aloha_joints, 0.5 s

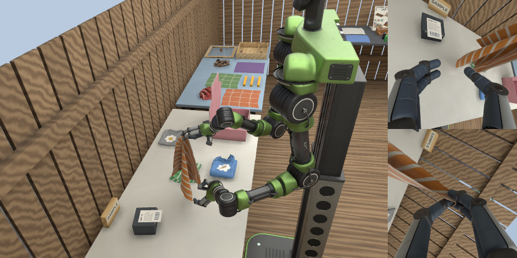R joints -45 5 121 -38 -102 -2, 540 41 451, 93 19 -31, 15 57 81, 0, tips 0 -4 145, 12 0 147, -12 4 147. L joints 34 -21 111 78 -91 50, 438 222 264, 69 -32 -64, 0 -90 44, 44, tips 0 31 146, 12 -30 146, -12 -30 146. Torso joints 835. Base. Camera 152 1161 1299, 24 -79 -56, -97 -24 -7
[0.593, -0.367, 1.941, 1.362, -1.589, 0.879, 0.35, 0.000, 0.031, 0.146, 0.012, -0.030, 0.146, -0.012, -0.030, 0.146, -0.783, 0.081, 2.117, -0.655, -1.786, -0.032, 0.00, 0.000, -0.004, 0.145, 0.012, 0.000, 0.147, -0.012, 0.004, 0.147, 0.835, 0.000, 0.000, 0.000]

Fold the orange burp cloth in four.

[0.649, -0.312, 1.832, 1.312, -1.840, 0.465, 0.35, 0.000, 0.032, 0.145, 0.012, -0.031, 0.146, -0.012, -0.031, 0.146, -0.783, 0.081, 2.117, -0.655, -1.787, -0.033, 0.00, 0.000, 0.021, 0.129, 0.012, -0.020, 0.135, -0.012, -0.017, 0.136, 0.835, 0.000, 0.000, 0.000]
